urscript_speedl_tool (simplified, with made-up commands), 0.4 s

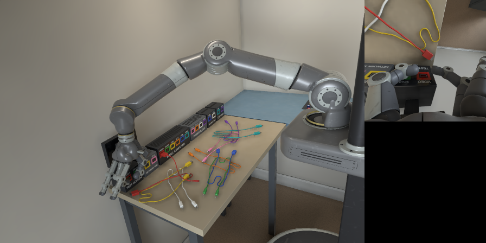R -277 602 865, -7 99 -10, -53 -12 -84, 27, tips 0 -27 157, 30 125 156, 0 24 160, -30 121 160. Base. Camera 653, -5 40 92, 99 13 0

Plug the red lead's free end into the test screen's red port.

speedl(in_tool([0.009, 0.001, 0.000, -0.03, 0.00, 0.00]), a=5)
rq_move(210)
set_thumb([0.000, 0.000, 0.000])
set_index([0.000, 0.000, 0.000])
set_middle([0.000, 0.000, 0.000])
set_ring([0.000, 0.000, 0.000])
set_base([0.000, 0.000, 0.000])
